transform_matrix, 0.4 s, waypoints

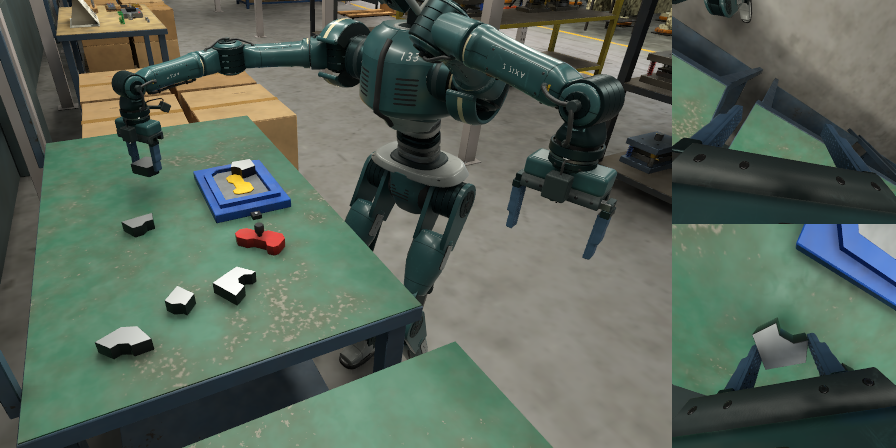R 581 -430 91, -1 -2 -100, -32 95 -1, 63. L 395 540 235, 0 0 -100, 0 100 0, 110. Base. Camera 1064 714 632, -62 -58 -54, -69 72 1
right matrix: -0.946 -0.323 -0.009 0.581 -0.323 0.946 -0.018 -0.430 0.015 -0.014 -1.000 0.091; gripper: 0.063
left matrix: -1.000 0.001 0.000 0.395 0.001 1.000 0.001 0.540 0.000 0.001 -1.000 0.235; gripper: 0.110
base: 0.000 0.000 0.000

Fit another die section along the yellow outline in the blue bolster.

right matrix: -0.648 -0.762 -0.006 0.541 -0.762 0.648 -0.014 -0.379 0.015 -0.004 -1.000 0.103; gripper: 0.053
left matrix: -1.000 0.001 0.000 0.394 0.001 1.000 0.000 0.541 0.000 0.000 -1.000 0.234
base: 0.000 0.000 -0.001
